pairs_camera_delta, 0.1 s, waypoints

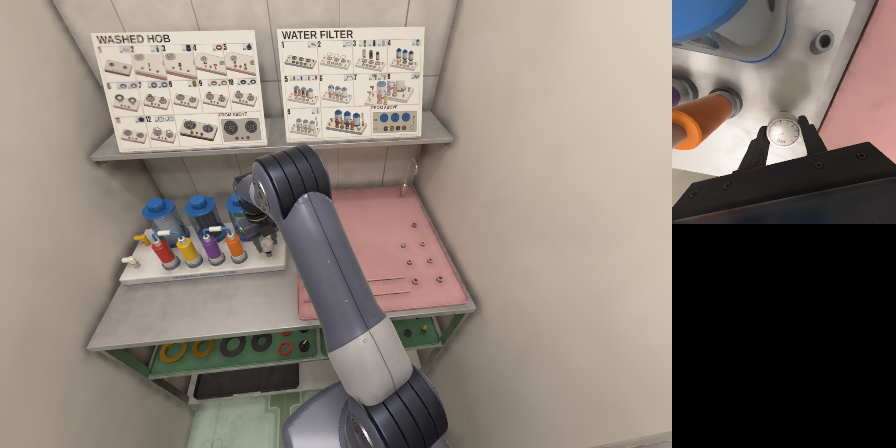R -218 64 853, 1 71 70, 78 -45 44, 42. Base. Camera 738, 0 -71 -70

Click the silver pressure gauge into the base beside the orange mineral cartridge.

position x=+0 y=+7 z=+6 grip=-10 | base forward=+0 left=+0 turn_left=+0.0
